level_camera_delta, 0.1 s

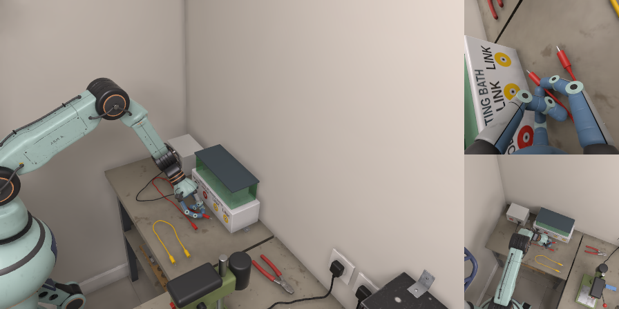R -57 1020 1025, 58 73 -37, -62 69 37, 14, tips 0 29 102, 9 1 143, -8 1 143. Camera 1047, 3 58 81, 100 -6 0

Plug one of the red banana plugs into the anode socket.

R491489508490478501496t500499501i486500493m515499492
